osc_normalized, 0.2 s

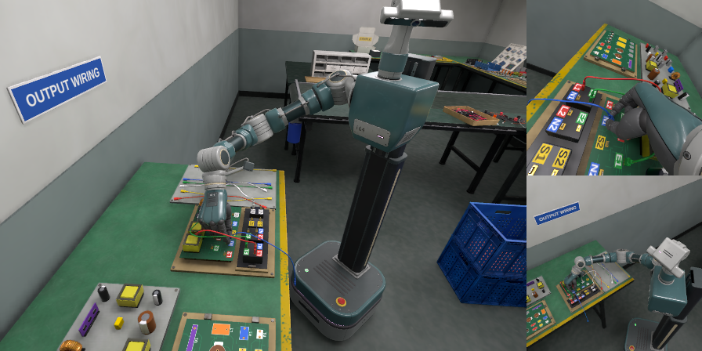R 643 -28 852, -15 24 -96, 74 67 5, 0, tips 16 37 124, 16 57 125, 6 45 63, -10 42 56, -22 42 51. Base. Camera 942 457 1425, -55 -64 -54, -78 63 5

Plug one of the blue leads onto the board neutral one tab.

[0.006, -0.007, 0.002, -0.046, -0.046, 0.001, 1.00, 0.000, 0.000, 0.000, 0.000, 0.000, 0.000, 0.000, 0.000, 0.000, 0.000, 0.000, 0.000, 0.000, 0.000, 0.000, 0.000, 0.000, 0.000]
